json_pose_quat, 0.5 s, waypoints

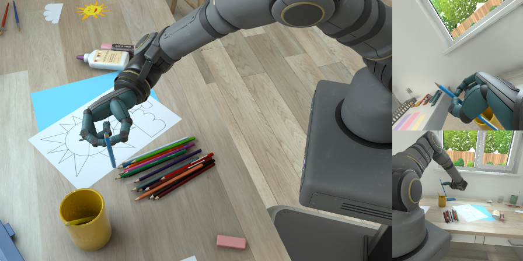R 493 274 237, -46 87 -18, 88 47 0, 0, tips 15 30 90, 17 44 92, 6 38 53. Camera 245 647 759, 18 -64 -75, -96 -26 0
{"arm": {"position": [0.493, 0.274, 0.237], "rotation": [0.547, -0.398, -0.659, -0.330], "gripper": 0.000, "thumb": [0.015, 0.030, 0.090], "index": [0.017, 0.044, 0.092], "middle": [0.006, 0.038, 0.053]}}

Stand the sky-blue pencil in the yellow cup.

{"arm": {"position": [0.550, 0.344, 0.247], "rotation": [0.616, -0.366, -0.573, -0.397], "thumb": [0.015, 0.035, 0.088], "index": [0.017, 0.040, 0.090]}}
